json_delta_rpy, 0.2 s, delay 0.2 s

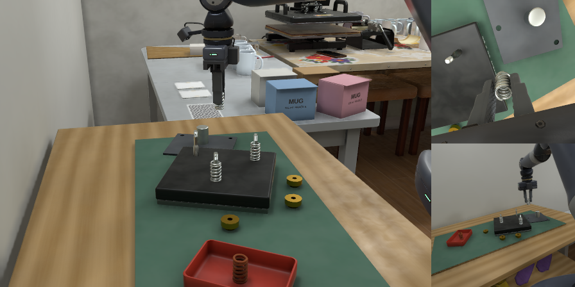R 640 21 165, -1 -1 -100, 0 -100 1, 21. Base. Camera 465 999 444, 17 -91 -37, -98 -18 0

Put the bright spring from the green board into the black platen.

{"arm": {"position": {"x": 13.2, "y": 25.6, "z": -1.6}, "grip": 0.00}}
